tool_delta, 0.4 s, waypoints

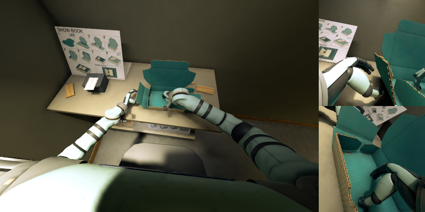R 41 589 354, 0 100 1, -42 -1 91, 60, tips 12 2 104, 18 75 105, 3 74 104. L -130 568 379, 82 44 37, 26 30 -92, 50, tips 13 -8 104, 18 -70 105, 3 -71 105. Base. Head 6 56. Camera 603, -1 88 48, 100 1 0

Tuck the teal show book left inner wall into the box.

R499498512501500500498t500502500i501500500m500501501 L519497506492512525501t500500500i500500500m500500500 B500500500
